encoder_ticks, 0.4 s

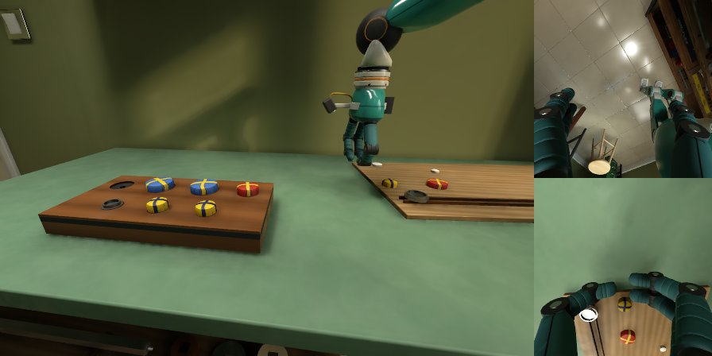R joints 59 112 -57 111 102 -63 62, 386 -492 58, 1 -1 -100, 72 -69 1, 15, tips 0 -17 129, 12 15 131, -12 15 130. L joints -42 96 101 119 -60 116 -48, 271 425 312, -1 1 -100, 12 -99 -1, 126, tips 0 75 145, 12 -74 147, -12 -74 147. Torso joints 408. Base. Head -40 21. Camera 170 -60 195, 72 -60 -36, -64 -77 0
2719,3328,1399,3306,3213,1326,2748,15,0,-17,129,12,15,131,-12,15,130,1565,3139,3202,3398,1362,3366,1505,126,0,75,145,12,-74,147,-12,-74,147,408,0,0,2048,1593,2288

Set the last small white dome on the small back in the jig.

2660,3403,1309,3184,3348,1416,2517,15,0,-17,130,12,15,130,-12,15,130,1565,3139,3203,3398,1362,3366,1505,126,0,75,145,12,-74,147,-12,-74,147,408,0,0,2048,1593,2288
